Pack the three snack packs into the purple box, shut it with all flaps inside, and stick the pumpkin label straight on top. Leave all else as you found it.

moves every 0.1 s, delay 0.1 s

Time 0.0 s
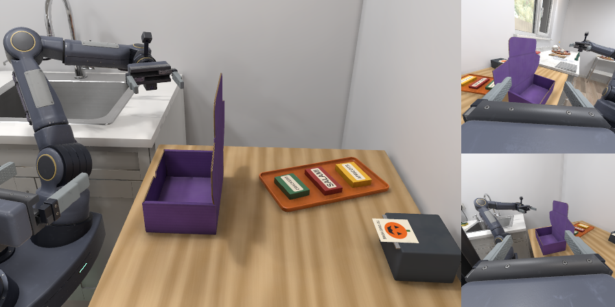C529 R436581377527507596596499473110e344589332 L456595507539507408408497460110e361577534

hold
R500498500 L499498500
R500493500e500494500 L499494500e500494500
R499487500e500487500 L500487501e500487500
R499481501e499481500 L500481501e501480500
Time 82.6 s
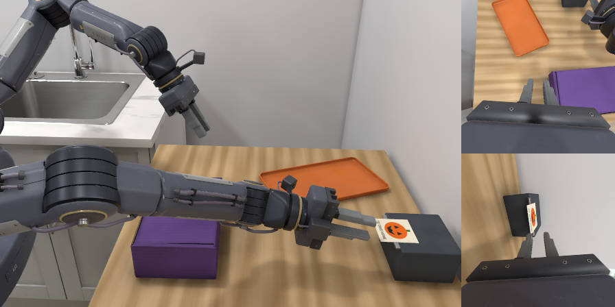C529 R567627403598521494521402499023e451579368 L487610470552585489479500402020e392545520

L500500499
hold
hold
hold
R505506499500500497500
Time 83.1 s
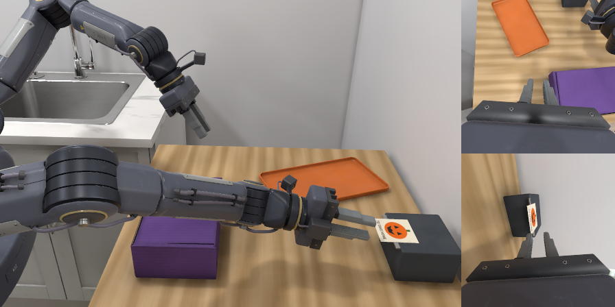C529 R567627403598521494521402499023e451579368 L487611469552585489479500402020e393546520

R511511499500500495500
R515513498500500496500 L499499499
R516507498
R516504498500499499500
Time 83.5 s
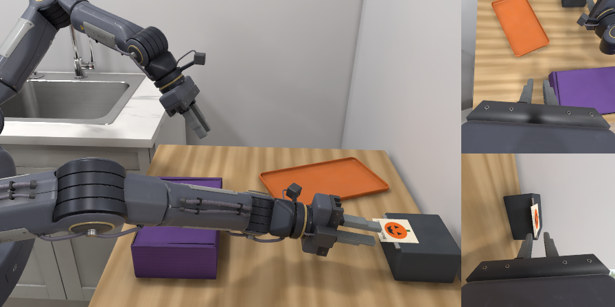C529 R571631403598517494517401499023e453586370 L487611469552585489479500402020e393546519

R513501499
R507500499500500499500
hold
hold
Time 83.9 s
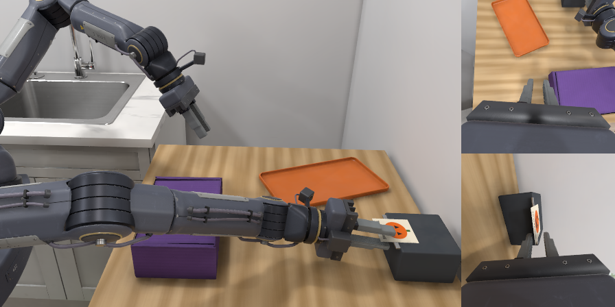C529 R577632402599516494516401499023e454593374 L487610469552585489479500402020e393546519

hold
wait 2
R498498499
R498498498
hold
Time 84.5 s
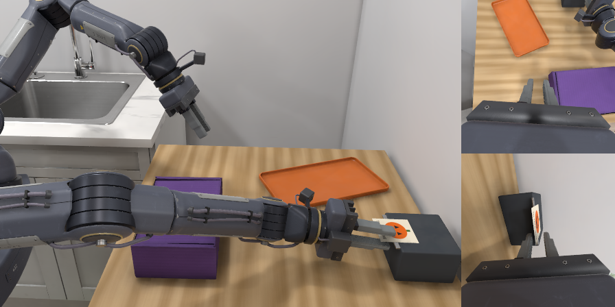C529 R577632402599515494515401499023e454593374 L487610469552585489479500402020e393546519

hold
hold
R498500500500500500477
hold
R499499500
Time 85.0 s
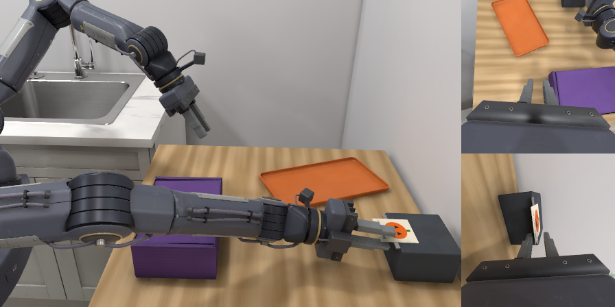C529 R577632402599515494515401499023e454593374 L487610469552585489479500402020e393546519

hold
hold
hold
R499497500498500500500
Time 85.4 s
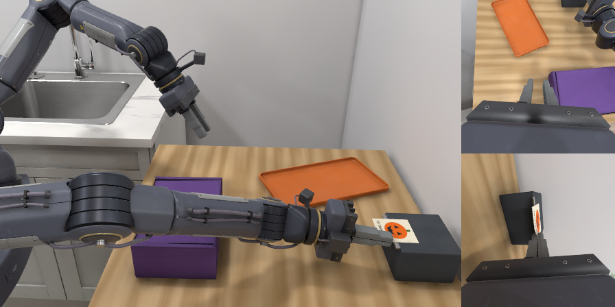C529 R577633402599516494516401499000e454593374 L487610469552585489479500402020e393546519

R499496500494500500500
R499495500490500500500
R499495500488500500500
R499494500488500500500
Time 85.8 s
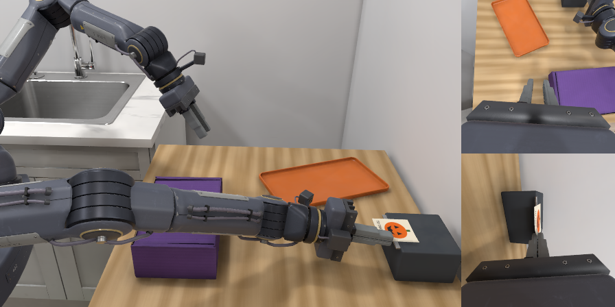C529 R577632402598516493517402509000e453592375 L487610469552585489479500402020e393546519

R499494500487500500500
R499494500487500500500
R499494500487500500500
R499493501488500499500
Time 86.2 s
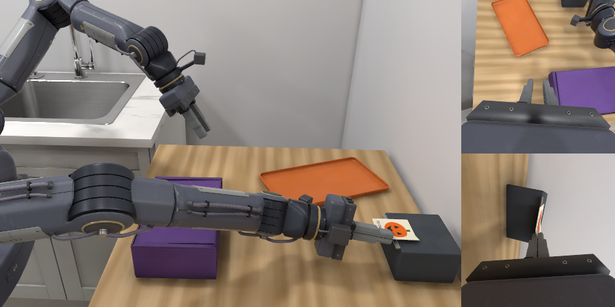C529 R577631402598516490518406527000e453592377 L487610469552585489479500402020e392546519

R499493501489499499500
R499492501491499499500
R499490501493500499500
R499486502496500499500
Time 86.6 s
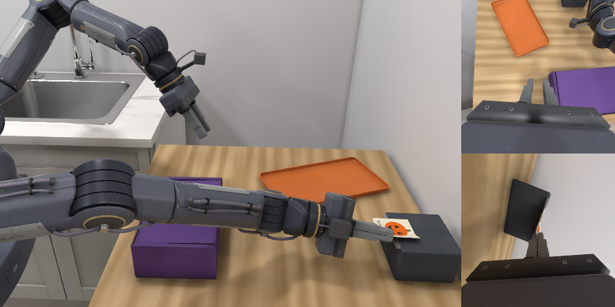C529 R577630402598515488519411542000e453591379 L487610469552585489479500402020e392545519

R498481502
R498475502503500498500
R497474500508500498500
R499487500508499499500
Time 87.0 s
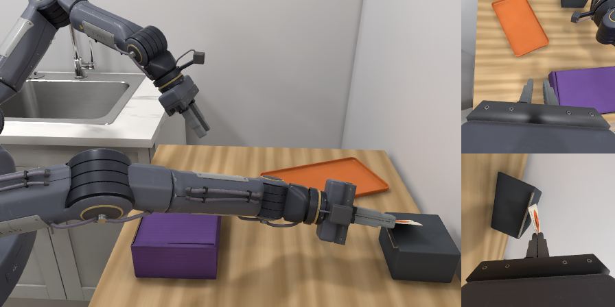C529 R577622403598514487518411542000e452588380 L486610469552585489479500402020e392545519

R499494500505500499500
R499498500
hold
hold
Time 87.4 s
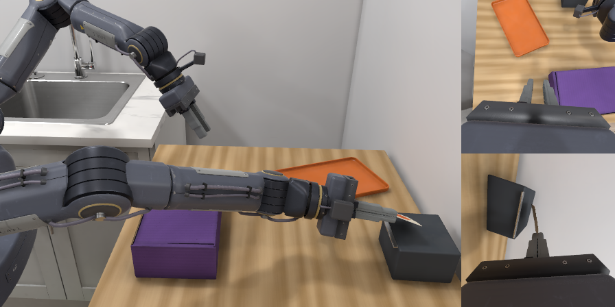C529 R577620404598514488517408536000e452586379 L487610469552585489479500402020e393546519

R492493500503500501500 L499499500500500500493
R484487502507500503500
R469483504510500504500
R458487506510500504500
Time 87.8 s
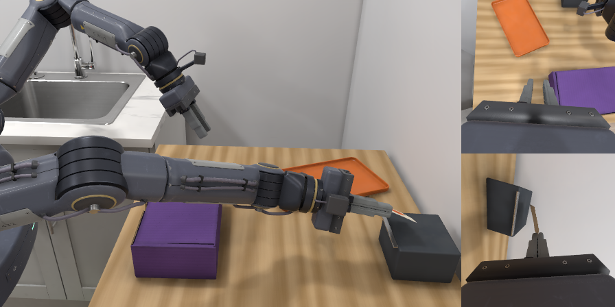C529 R573617404598517489520407530000e451581376 L487610469552585488479499402019e393546520

R450491507508500503500
R448498507506500503500
R447502507504500502500
R446503507504501502500
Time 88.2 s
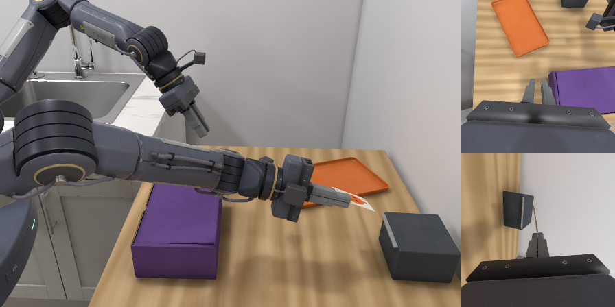C529 R550614407597523492524405520000e443561366 L487610469552585488479499402013e393546520

R447503508504501502500e489481490
R446502509505500502500
R447502508504500501500
R446503508504500501500
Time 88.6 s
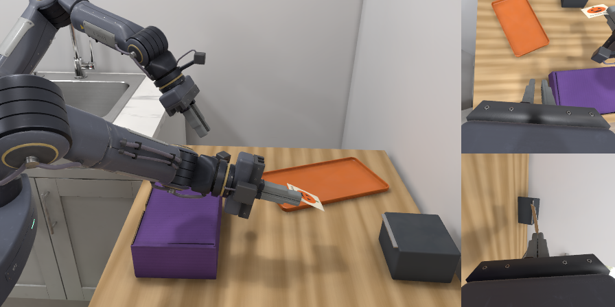C529 R531615410596525493526405514000e440554363 L487610469552585488479499402013e393545520

R446503508504501502500
R447503508504501502500
R446502508504501502500
R447502508505500502500 L499500498
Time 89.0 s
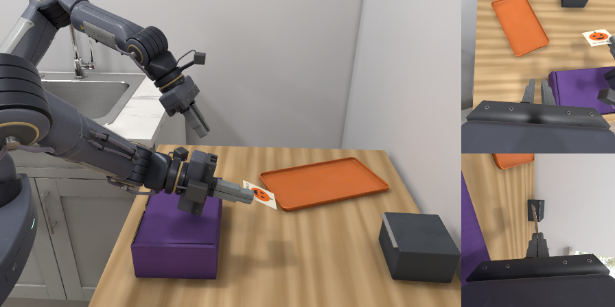C529 R509617413596528494528404509000e435548362 L487610469552585488479499402013e393545520

R447503508505500502500 L498501489501499503500
R446503509504500502500 L497502477502497507500
R447503509504501502500e497497510 L497503462502496512500
R450502507504501501500e499499511 L496504452502495516500
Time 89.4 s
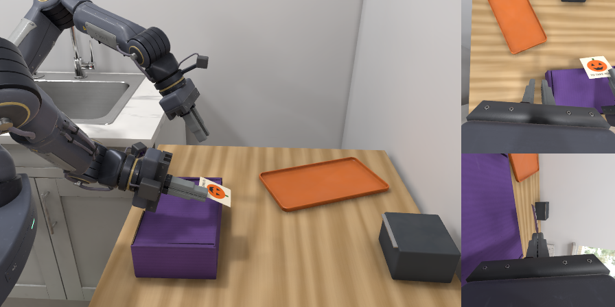C529 R487617417595531496531405503000e431543364 L486611463546588491482500402013e397546517

R459502505503500501500 L495504446502494518500
R470501505502500501500 L494504446503494518500
R484501503 L494504446503494518500
R494501501 L495504449503494517500
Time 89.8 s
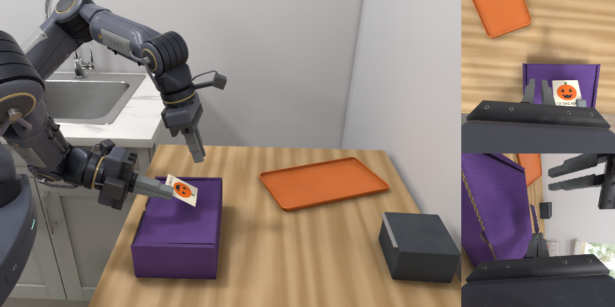C529 R472618419595532497532405499000e430543369 L485613439519598497491499400013e417552495

L495503457502495514500
L496502469501497510500
L497501484500498506500
L498500495
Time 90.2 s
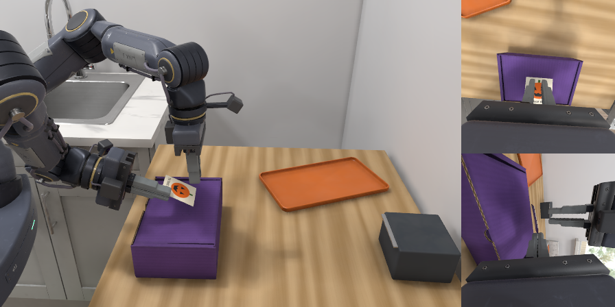C529 R472618419595532497532405499000e430543369 L484615425504600500496500400013e425557480

L499499500500500500500
hold
hold
hold
hold
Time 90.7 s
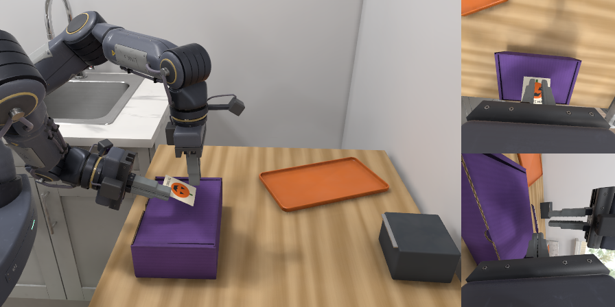C529 R472618419595532497532405499000e430543369 L484615425503600500496500400013e425557479

R499499501
R499500502
hold
hold
hold
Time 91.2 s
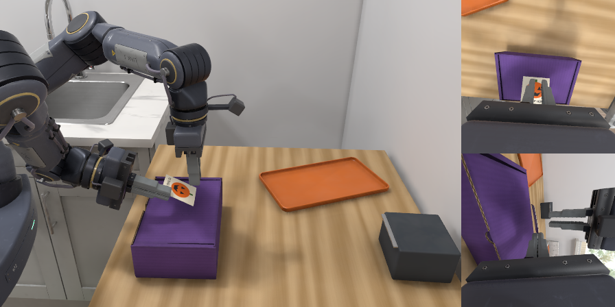C529 R472619419595532497532405499000e431543369 L484615425503600500496500400013e425557479

R502506499 L498507500
R504513497500499500500 L498515500
R504517497500499501500 L498520501
R502516498 L498520501
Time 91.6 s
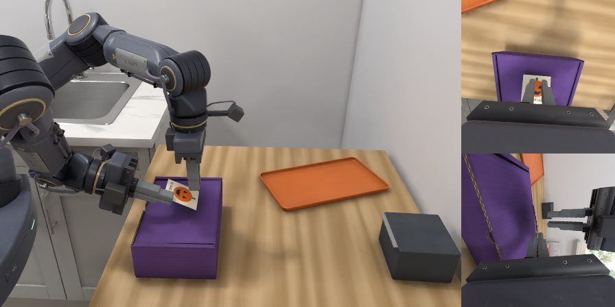C529 R473623418594533497533406499000e433546370 L484620425503600500496500400013e426559480

R500512500501500501500 L497521501
R499509501 L497521500
R499504500 L498518500
L498515500
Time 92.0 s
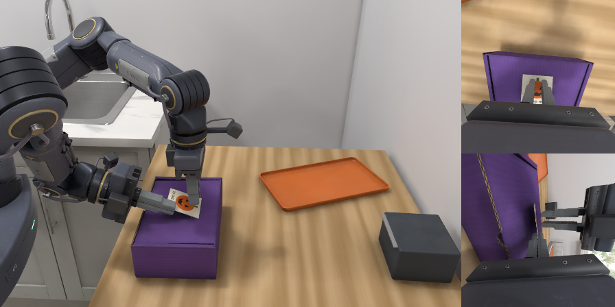C529 R474627418594534498534406498000e435548371 L483627425503600500496500400013e427561482

L499511500
L498509500
L499505501
hold
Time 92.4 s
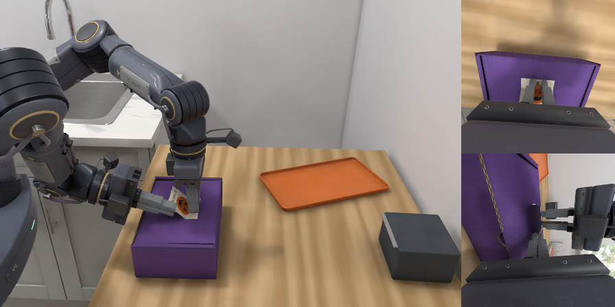C529 R474627418594534498534406499000e435549371 L483631425504600500497500400013e428562482

hold
R498499501500499500513
hold
R499499501500500500500
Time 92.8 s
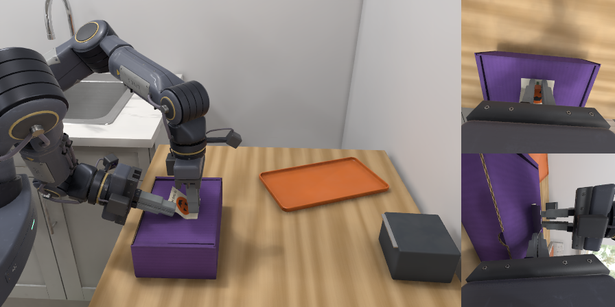C529 R474627418594534498534406499002e436549371 L483631425503600500497500400013e428562482

hold
R495498500
R487495500
R481490496502501501500 L498500501
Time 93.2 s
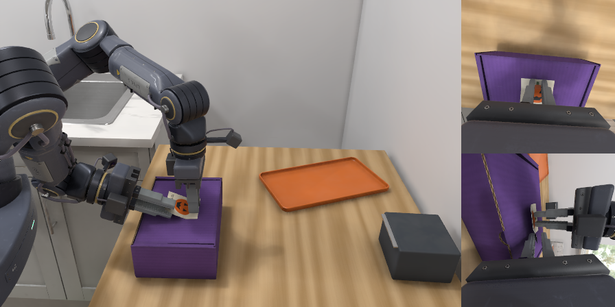C529 R472627418594534498534406499013e435548371 L483631425503600500497500400013e428563482

R480485488505503502500 L496493501
R484483479508506503500 L489490501
R489482473509507504500 L481491500
R493482469510508505500 L478497501
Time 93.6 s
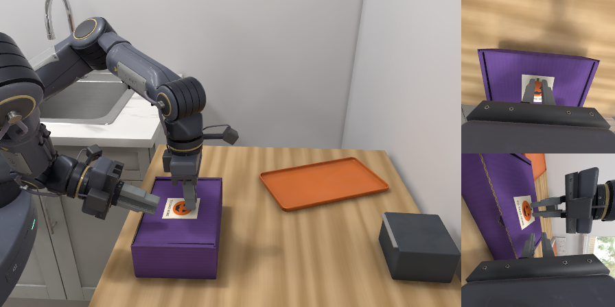C529 R466621412593538496537408489013e430543367 L480629425503600500497500400013e427561483

R495483469511508506500e466479458 L481504500
R495483469512509506500 L487508500
R495483470511508505500 L494509500
R494482471511508505500 L498507501
